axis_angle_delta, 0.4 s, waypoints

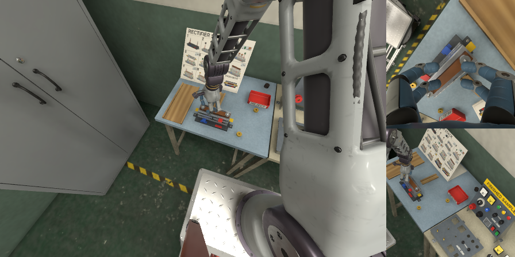R 626 269 939, 0 1 -100, 75 66 1, 36, tips 18 -26 130, 18 26 130, -18 27 130, -18 -26 130. Camera 187 210 1502, 46 15 -88, 31 -95 0

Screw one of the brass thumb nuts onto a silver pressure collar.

position: -1.6 -9.6 0.9; rotation: -0.01 0.00 1.00 42.3; gripper: 3.7; thumb: 0.0 0.1 0.0; index: 0.0 0.0 0.0; middle: 0.0 0.0 0.0; ring: 0.0 0.0 0.1
